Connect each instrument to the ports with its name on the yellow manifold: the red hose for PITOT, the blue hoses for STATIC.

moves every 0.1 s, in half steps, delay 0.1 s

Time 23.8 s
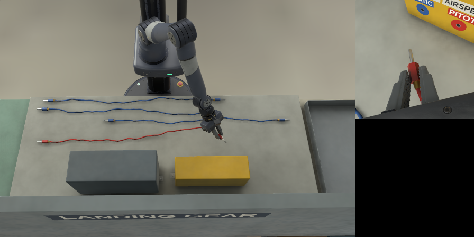C564 R558864402542580456430498429016e508747465

R493492491496536501500
R492500486494536499500
R492504483493534498500
R495504484490534497500
R496504485490534497500
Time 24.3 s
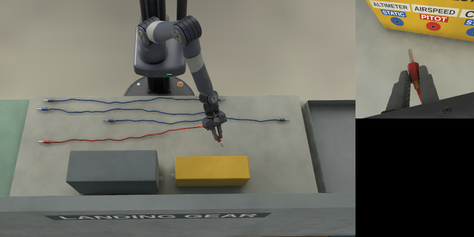C564 R557864399525577441410496456016e513747468

R493504485489534496500
R492504486488534494500
R493504485488534494500
R494508482488532494500
R494510479488526494500
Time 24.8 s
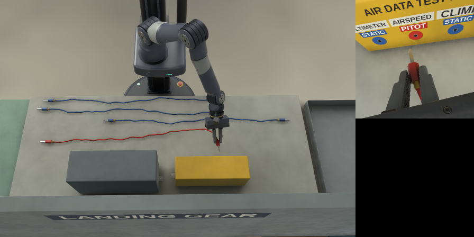C564 R556866394508570429401497487016e520752469

R496514478491518495500
R498514478
R497506487499502498500
hold
hold
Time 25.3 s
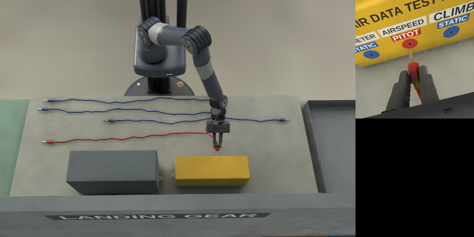C564 R555869389502566425400500498016e524758466

hold
R499504498500502500500
R499508496
R499510493
R498512491
R499510488499502498500
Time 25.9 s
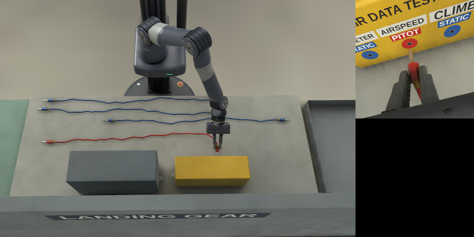C564 R555870388501566425400500499016e525760465

R499506488
R498504491
R498502491
R499498488
R499496486
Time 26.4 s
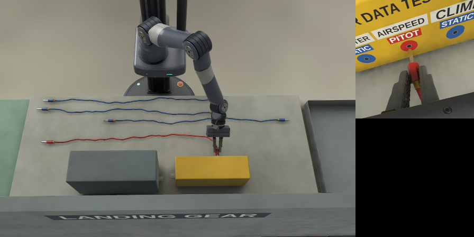C564 R555873385501565424400500499016e525763463

R499498483
R498498478
R499498476
R499498473
R500498467
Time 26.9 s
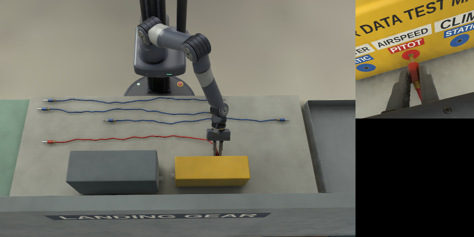C564 R555873380500566425400500500016e524764461

R500498467
R501498462
R501496456
R502496453
R500496452
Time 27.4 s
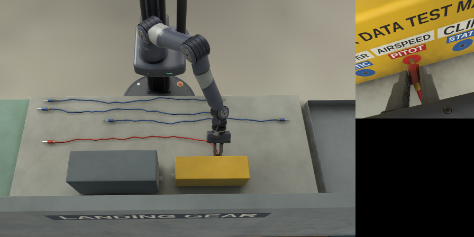C564 R555873378500568426400500499017e523766459

R500496452492500499500
R500496454
R501496462
hold
hold
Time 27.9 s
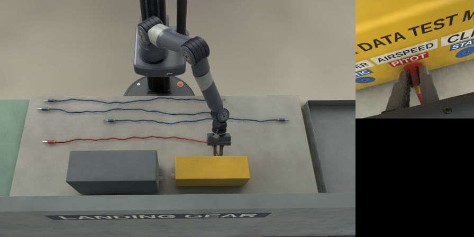C564 R555873375500568426400499499016e523767458

hold
R500496464
R499496460
R501496459
hold
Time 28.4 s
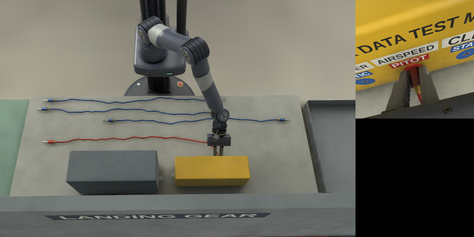C564 R555873374500568426400499499016e523767458

R501496462
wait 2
R501496469
R502496476
R499496483
R500496490
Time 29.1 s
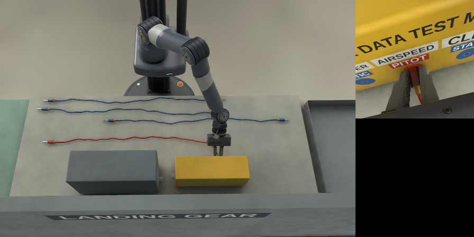C564 R555873374500568426400500499016e523767458

R499496496
R498496501
R498496504
hold
hold
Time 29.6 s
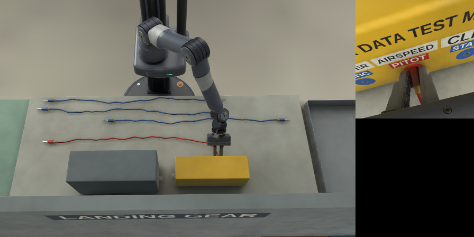C564 R555873374500566425400500499016e523767458

R498496504497500500520
hold
hold
hold
hold
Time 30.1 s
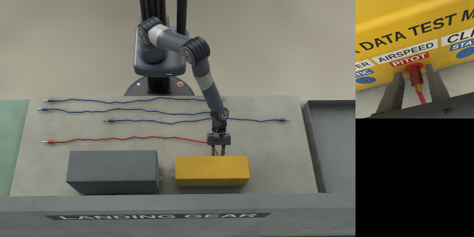C564 R555873375501565424400500499034e523767459

hold
R498496504
R497482512
R493466523501498502500
R474454535502500503500
R452448542504502502500
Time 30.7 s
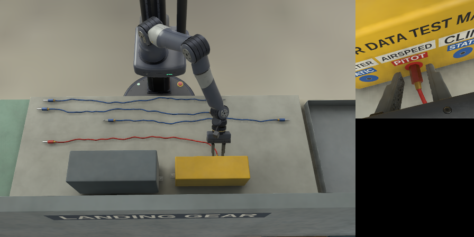C564 R555869377501565424400500499036e522763461

R424454539505508504500
R402466531506514505500
R389480523506518505500
R385488518506520505500
R389496513506522505500
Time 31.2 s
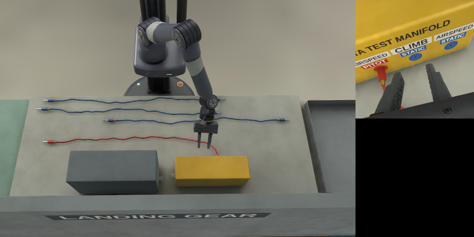C564 R534859386492569428400496508036e512748466

R383500510505524506500
R382502508505526506500
R386500510506526505500
R386500510505526504500
R386502510504528505500
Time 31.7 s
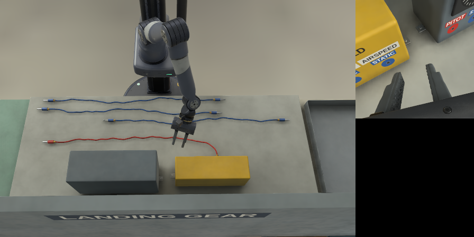C564 R506859388475571435404491527036e500744464

R385502508504528505500
R389500510502528503500
R387500512502530503500
R386500510501530504500
R388500509500530503500
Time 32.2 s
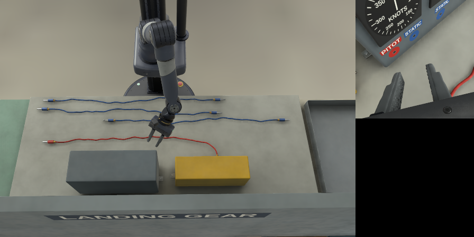C564 R475860391457573446415487550036e488743460

R386500510500530503500
R387502512500530503500
R389502510498530501500
R389500510497530502500
R387500512497530502500
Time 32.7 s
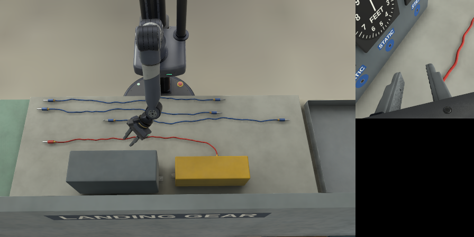C564 R441861393441572462434485574036e474745456

R387500512497530502500
R392500511495530504500
R391500509492530503500
R391500509492528503500
R389500510492528503500
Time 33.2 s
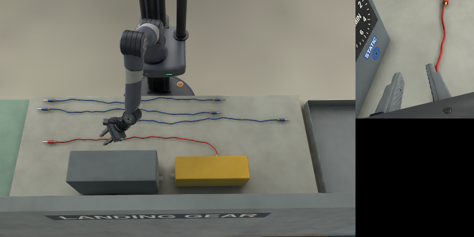C564 R414861395432569476455487589036e459749453

R392502511492528503500
R393504509492526503500
R391506509492524506500
R395510508492522506500
R398514509491522505500
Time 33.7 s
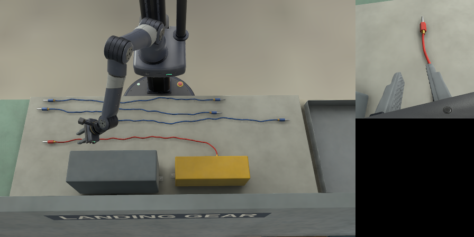C564 R380862398425566491482493598036e444757451

R408516508491518505500
R427516507492514503500
R445514505495510504500
R467510503497504502500
R484504502497502502500
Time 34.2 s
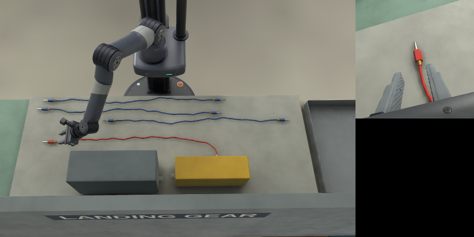C564 R357867400422563499498499600036e432768450

hold
hold
hold
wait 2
R504500502
hold
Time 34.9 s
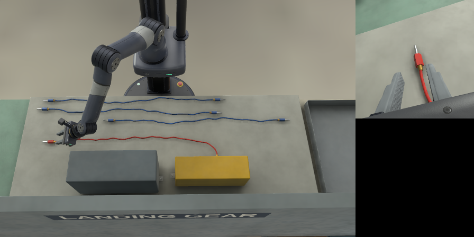C564 R355867400422562499499500600036e431769450

R501498502
hold
hold
R487506503
R472516506
R459530506502500499500
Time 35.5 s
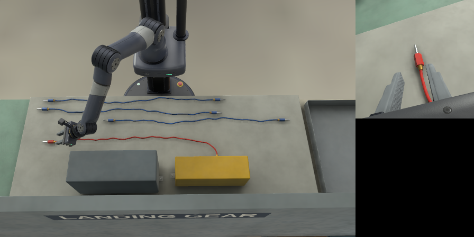C564 R355868400422562499499500600036e430770450

R454536506
R461538505500498500500
R471534505
R485526504
R494518502
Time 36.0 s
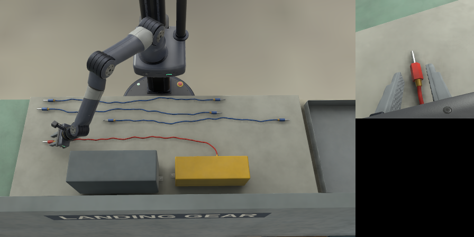C564 R345877401422563499499499600036e423780450

R497508502
hold
hold
R501498502500500500464
hold
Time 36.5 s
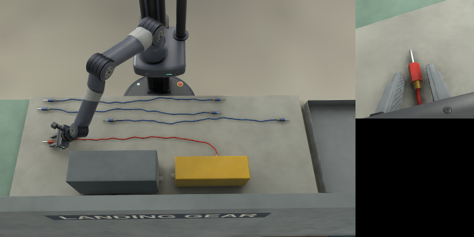C564 R343880401422563499498499600036e422783449

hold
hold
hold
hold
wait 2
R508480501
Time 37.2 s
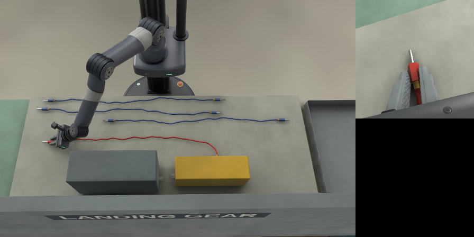C564 R343880401422563499498499600016e422783449

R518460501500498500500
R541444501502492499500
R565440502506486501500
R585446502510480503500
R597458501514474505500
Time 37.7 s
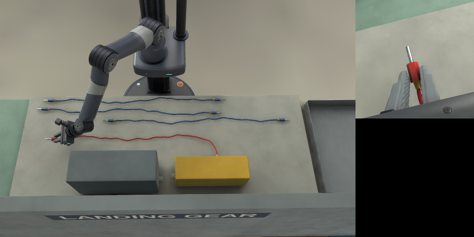C564 R354869401422562495491497599018e427771451

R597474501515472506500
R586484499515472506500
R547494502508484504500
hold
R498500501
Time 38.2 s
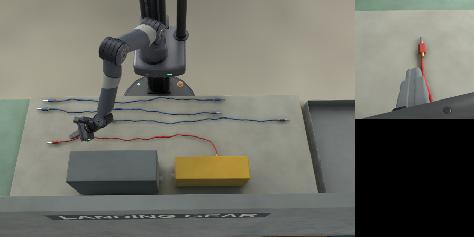C564 R373864401421560485471486595000e440759452

R500498500500500500500
hold
hold
R487504503496508498536
R471508505490516497500
R459514506485522494500
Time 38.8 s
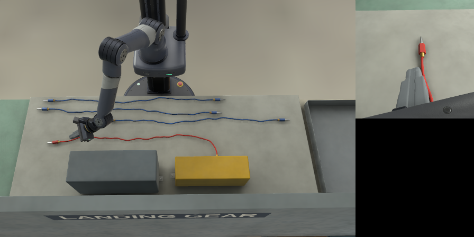C564 R372864400421560486473487595000e439760452

R459514506484524492500
R464512505485520494500
R474508505490514497500
R488504504496508498500
R497500502
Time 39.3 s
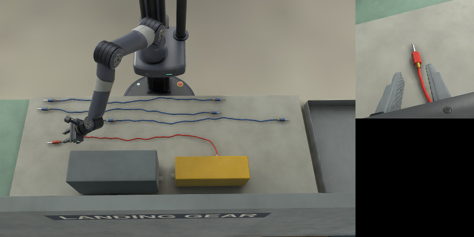C564 R362868402422563493491500600036e433765451

hold
hold
R487506500500498500500
R472516499500496500500
R459528499500494500500
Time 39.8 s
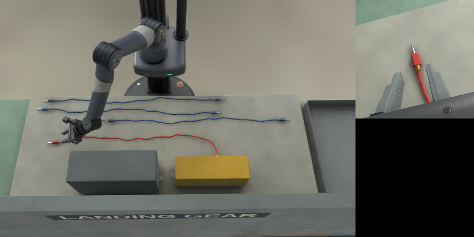C564 R360869401423563493491500600036e432766451

R455534497498492501500
R460536498498494501500
R470532498500496500500
R483526501
R493518501
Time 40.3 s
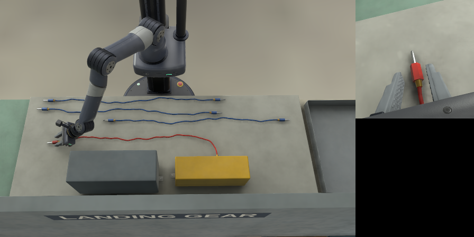C564 R349878401423563489486500599036e425775451

R497508500
hold
hold
R502498503500500500464
hold
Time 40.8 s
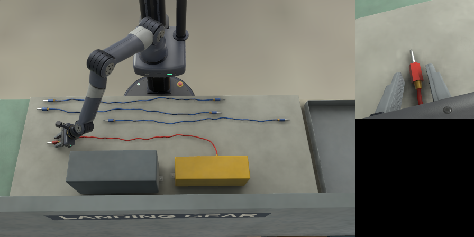C564 R349880400423563489486500599036e424778450

hold
hold
hold
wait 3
R508480501498498501500
R518460501
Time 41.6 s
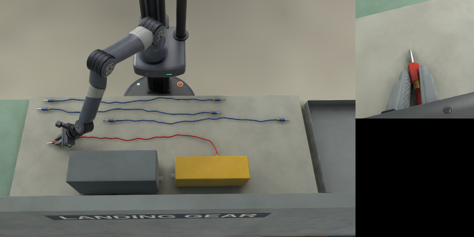C564 R349880401423563489486500599016e424778450

R541444501501492502500
R567438501506486501500
R585448502510480503500
R598462499514474505500
R600476501515470506500
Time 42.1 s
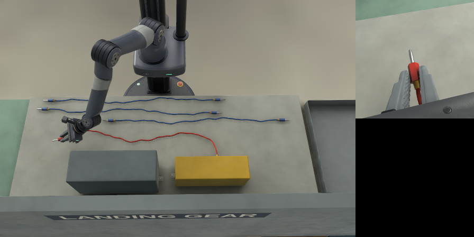C564 R360868400423562484478497597016e433763453

R598484499515468506500
R598490499515468506500
R600494498513466507500
R597498498512466506500
R594498498511466504500
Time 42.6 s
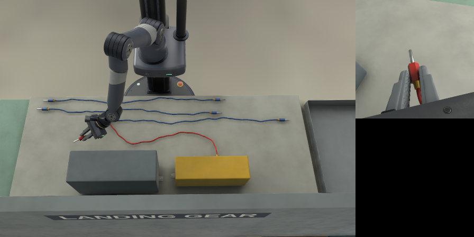C564 R390863400427560469449481584016e447753454

R596498499509464505500
R596498499508464504500
R596498499508464504500
R594498498506464505500
R597498498505462504500
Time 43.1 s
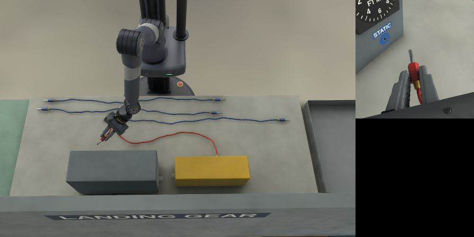C564 R414863399436560453428472563016e459748454

R594498498504464502500
R597498498504462502500
R597500498502462503500
R596500496501464502500
R601502493500462500500
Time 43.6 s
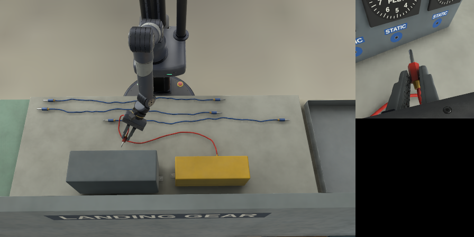C564 R440863398453561436412466533016e470745456

R601508487500464500500
R600514478500466500500
R580522466499474498500
R555526460496484498500
R526524465
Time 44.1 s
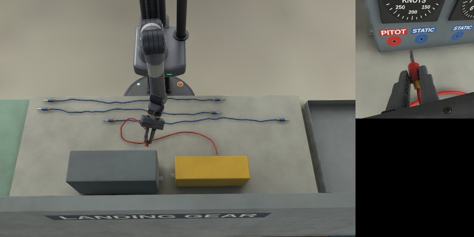C564 R469866392477560424406465501016e481748454

R509518473
R499508486499500498500
R498502497
hold
hold
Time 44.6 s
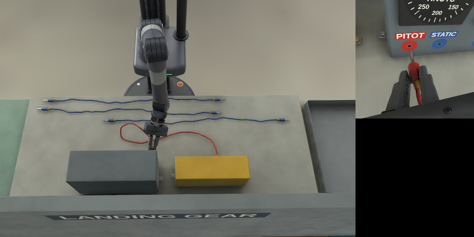C564 R473871386479559422406466499016e483753450

hold
hold
R497498502
hold
hold
R498500501
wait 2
R499502498
R499506496
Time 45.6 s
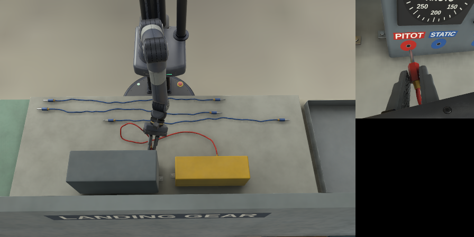C564 R473871386479559422406466499016e482753449

R499508493497500500500
R499506493
R499504493
R499500493
R498500491
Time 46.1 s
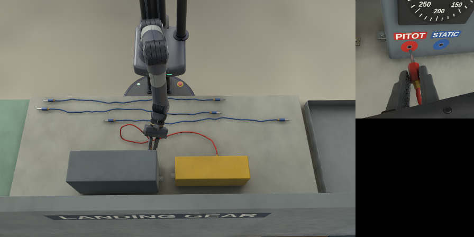C564 R473873384479559422406466499016e482756448

R499498486
R500498480
R498498478
R500498477
R499498473
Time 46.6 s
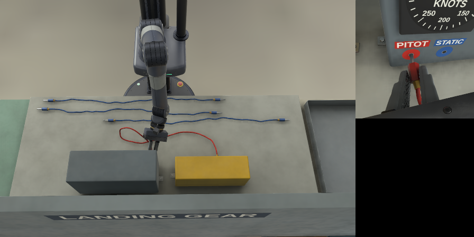C564 R473873379479559422406466499016e482757447

R499498470
R500498467
R501498462
R501498462
R500498464
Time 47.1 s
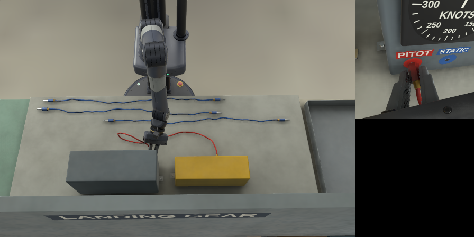C564 R473873375479560423406466499016e482758446

R501498462
R500498457
R500498457
hold
hold
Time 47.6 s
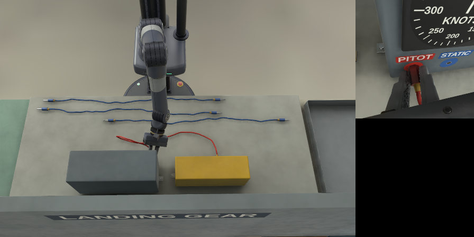C564 R473873374479561424406466499016e482758446

R501496469
R499496476
R499496483
R500496490
R500498497
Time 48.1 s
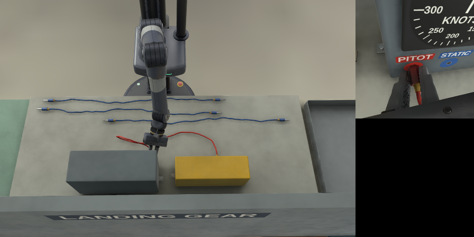C564 R473873374479560423406466499016e482758446

R500498503
hold
hold
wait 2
R499498506
hold
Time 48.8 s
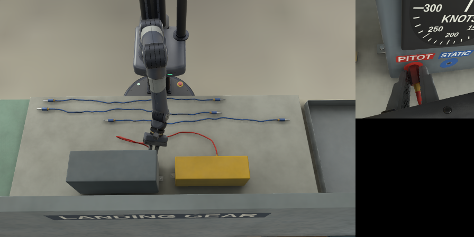C564 R473873374479559422406466499016e482758446

R501498507
hold
hold
R501496507500498500520
hold
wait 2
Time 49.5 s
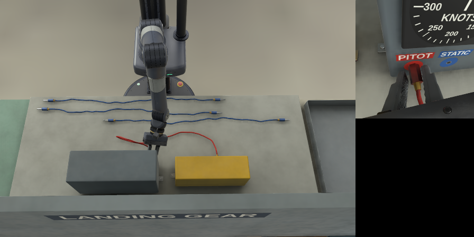C564 R473873374480559422406466498023e482758446

hold
R498500501
R499492508
R499476518
R510462533500498500500
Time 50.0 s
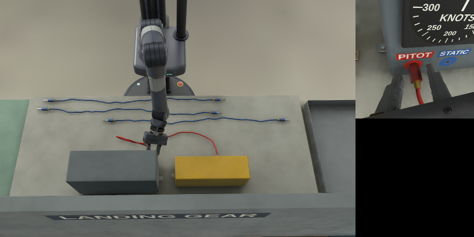C564 R473872375480559422406466498036e482757447

R528450546503494500500
R552452551506488501500
R573462552507482502500
R588478548511478501500
R597486543514474502500
